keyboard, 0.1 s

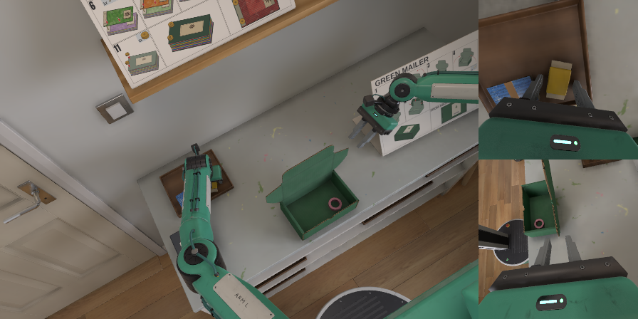R 237 993 592, -55 77 -31, -50 0 87, 30. L -271 1165 557, -2 98 20, 99 0 11, 62. Base. Camera 1186, -12 87 48, 99 14 0

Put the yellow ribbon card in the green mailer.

L> w1 x7
